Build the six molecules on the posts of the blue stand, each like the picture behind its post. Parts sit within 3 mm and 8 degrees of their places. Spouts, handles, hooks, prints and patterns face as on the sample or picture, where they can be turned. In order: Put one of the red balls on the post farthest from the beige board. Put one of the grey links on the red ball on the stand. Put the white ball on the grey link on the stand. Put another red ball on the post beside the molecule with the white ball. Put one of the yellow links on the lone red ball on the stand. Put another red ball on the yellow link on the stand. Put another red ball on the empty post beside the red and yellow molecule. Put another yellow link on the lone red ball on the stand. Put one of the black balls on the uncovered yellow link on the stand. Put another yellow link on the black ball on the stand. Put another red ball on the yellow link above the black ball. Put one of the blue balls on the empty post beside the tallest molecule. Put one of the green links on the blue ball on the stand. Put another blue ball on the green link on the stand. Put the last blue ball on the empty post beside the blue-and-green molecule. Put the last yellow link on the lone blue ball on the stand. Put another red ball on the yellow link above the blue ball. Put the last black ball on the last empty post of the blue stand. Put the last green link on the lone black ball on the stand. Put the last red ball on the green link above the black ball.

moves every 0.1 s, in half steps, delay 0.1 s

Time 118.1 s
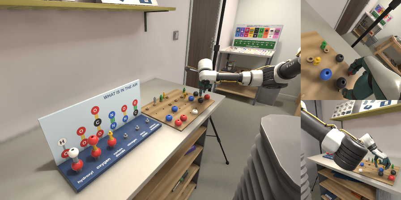C528 R578608486500600500548500588047t515516624i524578625m506578626r490540566l479539559e640563427

hold
hold
hold
R499512498
R499526498
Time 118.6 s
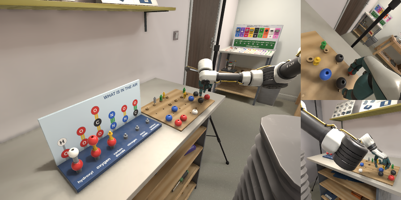C528 R578608486500600500548500588047t515516624i524578625m506578626r490540566l479539559e640563427

R497540497
R497544497
R497540497
R500534497
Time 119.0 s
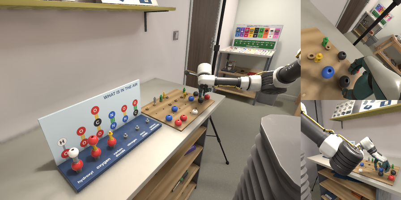C528 R578615486500600500548500588047t515516624i524578625m506578626r490540566l479539559e637569423

R500522500
R499514498
R499504498500500500500
hold
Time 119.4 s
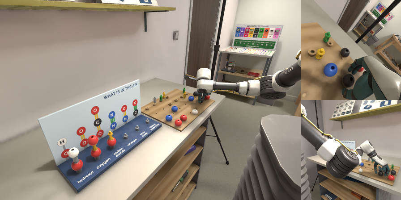C528 R578621486500600500548500588047t515516624i524578625m506578626r490540566l479539559e636573420

hold
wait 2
Rt500512500i500488500m501488500
hold
Rt500505500i500495500m500495500
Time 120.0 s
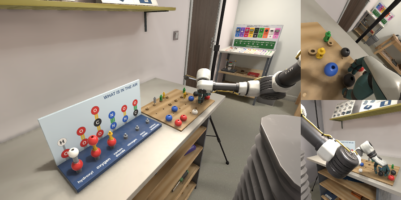C528 R578621486500600500548500588043t515518625i524576626m506576626r490540566l479539559e636573420

Rt500509498i499498499m499497498r500500499l500501499
Rt501521494i499493498m499492496r500500497l500500498
Rt503531489i498486496m500485494l501500497
R500490497t503529490r500500497l501500497
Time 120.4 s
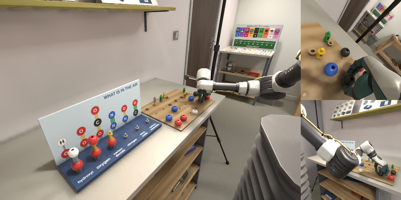C528 R578621486500600500548500588031t515524624i524570625m506571625r490540565l479539559e636573420

R500478497t502529490i498484496m500483494r500500497
R495468494l500500498
R483466486r500500497l500500498
R466470471500496500500l500500498
